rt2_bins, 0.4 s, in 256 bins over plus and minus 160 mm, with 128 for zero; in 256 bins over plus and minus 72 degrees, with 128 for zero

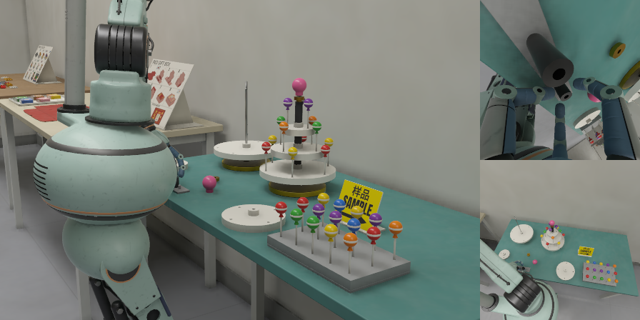R 193 186 33, 30 -40 -87, 52 -69 50, 38, tips 0 -17 133, 28 16 146, -28 16 146. Base. Camera -503 -1315 499, 51 82 -24, 85 -53 0

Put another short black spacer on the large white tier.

0 128 128 128 128 128 128 217 128 128 128 118 122 129 138 122 129 128 128 128
